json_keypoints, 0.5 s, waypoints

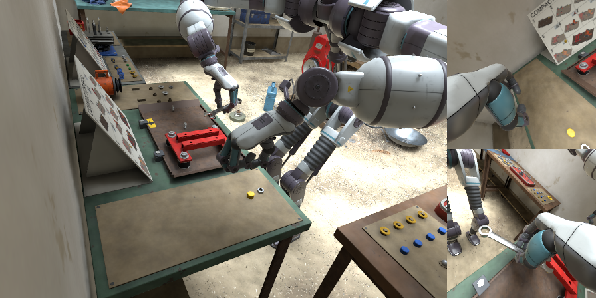R 471 -32 103, -2 -1 -100, -45 89 0, 14, tips 22 40 153, 32 75 154, 9 75 154. L 649 417 175, 0 0 -100, -100 9 0, 16, tips 24 -33 133, 26 -84 135, 9 -54 93. Base. Camera 979 856 608, -42 -70 -57, -89 44 12
{"right": {"points": [473.6, -31.3, 223.3, 479.0, -47.4, 103.2, 463.4, -16.8, 103.3], "thumb": [21.6, 40.3, 153.1], "index": [32.4, 74.9, 154.0], "middle": [9.5, 75.2, 153.9]}, "left": {"points": [648.1, 417.6, 295.0, 630.6, 418.6, 174.9, 666.6, 415.5, 175.1], "thumb": [24.1, -32.6, 132.9], "index": [25.9, -84.0, 135.1], "middle": [8.5, -54.1, 92.7]}, "base": [0.0, 0.0, 0.000]}

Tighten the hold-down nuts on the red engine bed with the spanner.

{"right": {"points": [431.0, -33.3, 202.3, 432.3, -43.0, 82.3, 422.8, -25.4, 82.4], "thumb": [24.6, 63.0, 145.3], "index": [31.2, 65.1, 150.8], "middle": [8.8, 67.1, 150.5]}, "left": {"points": [648.5, 417.5, 295.2, 631.2, 418.5, 175.2, 666.8, 415.5, 175.3], "thumb": [24.1, -32.4, 132.9], "index": [26.0, -84.0, 135.0], "middle": [8.5, -53.9, 92.2]}}
